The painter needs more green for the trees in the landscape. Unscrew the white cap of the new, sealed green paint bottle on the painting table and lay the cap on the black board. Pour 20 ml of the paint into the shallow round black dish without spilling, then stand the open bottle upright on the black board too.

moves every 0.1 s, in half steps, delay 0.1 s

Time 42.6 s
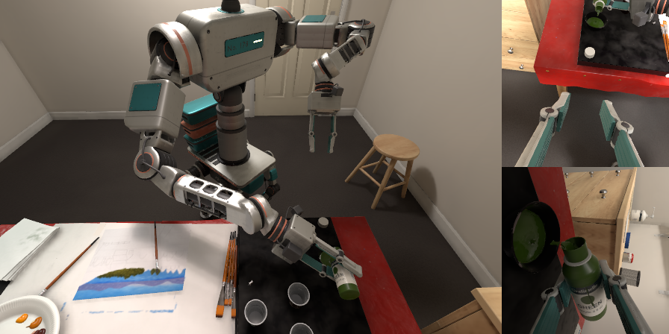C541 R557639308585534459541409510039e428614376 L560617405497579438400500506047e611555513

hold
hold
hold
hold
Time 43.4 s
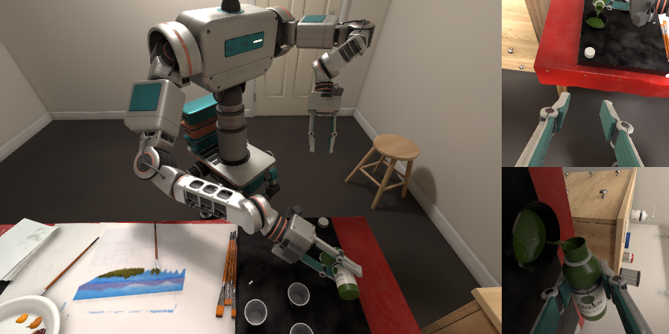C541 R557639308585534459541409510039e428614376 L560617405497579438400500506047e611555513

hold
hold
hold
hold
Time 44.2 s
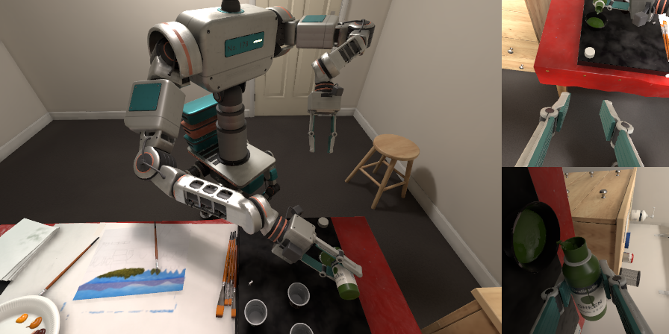C541 R557639308585534459541409510039e428614376 L560617405497579438400500506047e611555513

hold
hold
hold
hold
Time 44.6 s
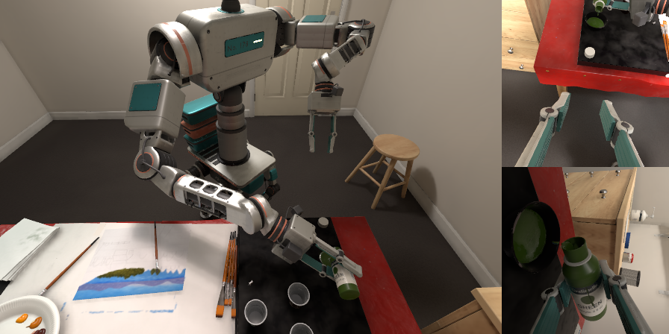C541 R557639308585534459541409510039e428614376 L560617405497579438400500506047e611555513

R498502500506504496500
R498504500515508493500
R496508500525512490500
R494510498531514486500
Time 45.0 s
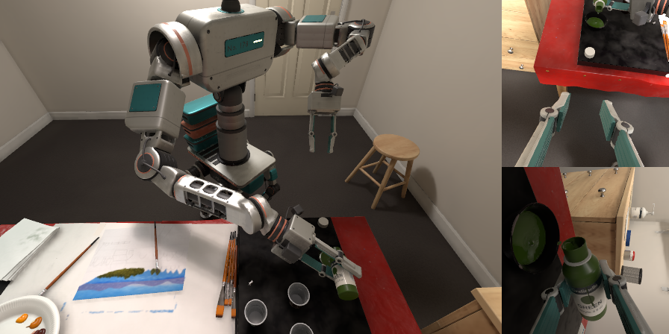C541 R557639308584534459539408502039e429615377 L560617405497579438400500506047e611555513

R492508497535516483500
R492508497539516481500
R492504499539516481500
R494498500540516479500
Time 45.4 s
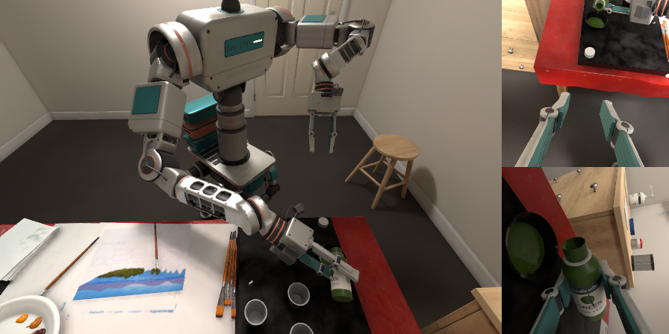C541 R556640307584534458528406479039e429619380 L560617405497579438400500506047e611555513

R494496502539518481500e508526525
R494494504539516481500
R496492504533514482500
R496494504527512486500
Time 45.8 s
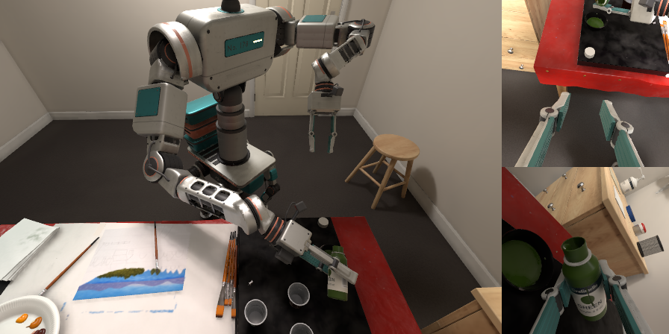C541 R555640308584534458515411457039e430622383 L560617405497579438400500506047e611555513

R498496502
hold
hold
hold
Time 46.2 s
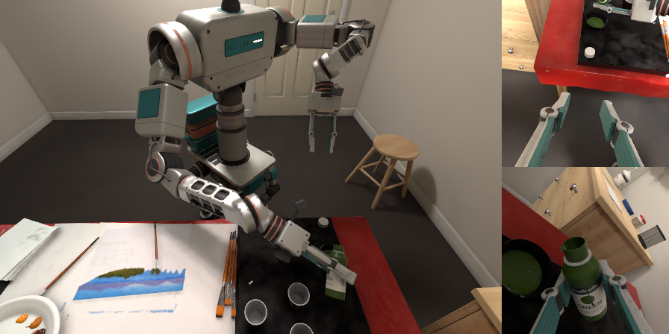C541 R554639308584534458510414451039e431623384 L560617405497579438400500506047e611555513

hold
hold
hold
hold
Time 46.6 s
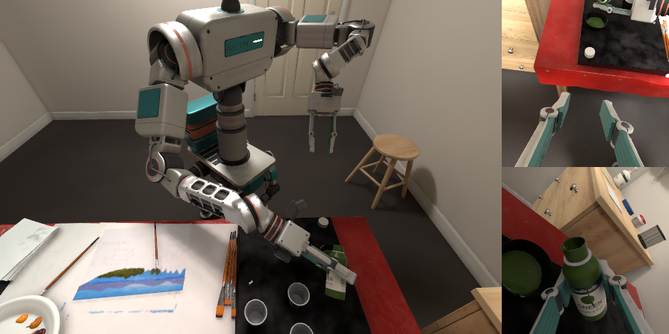C541 R554639308584534458510414451039e431623385 L560617405497579438400500506047e611555513

hold
hold
R500500498496498504500
R500502498487494507500
